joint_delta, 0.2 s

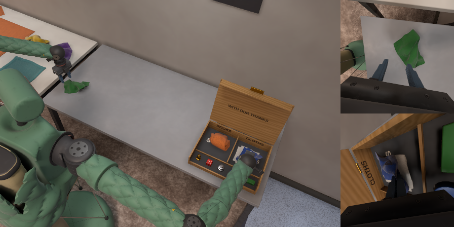R joints 89 102 -104 91 -82 38 -102, 585 -915 857, 59 -3 -80, -80 4 -59, 2. L joints 117 63 -124 126 -86 74 -41, 606 309 937, 0 0 -100, 98 -18 0, 49. Torso joints 624. Base. Camera -353 -814 2258, 58 23 -78, 42 -91 4

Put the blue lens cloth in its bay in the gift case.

R506502479501506474491498 L501500500500501501500500 T499 B500500500
